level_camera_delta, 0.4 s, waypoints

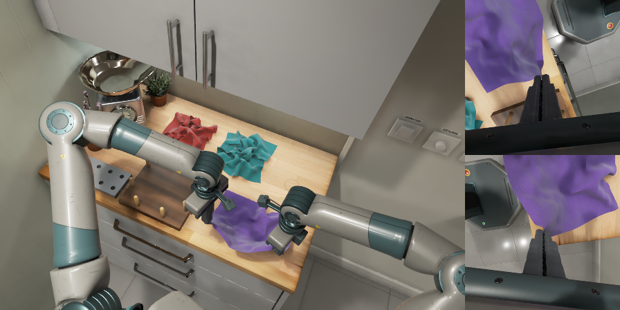R 193 943 387, 0 100 0, 66 0 75, 2. L -18 941 478, 0 100 1, -62 1 -79, 2. Base. Camera 1092, 5 79 61, 100 -6 0

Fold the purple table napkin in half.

R479489424499496500502 L462492433499495500501 B500500500
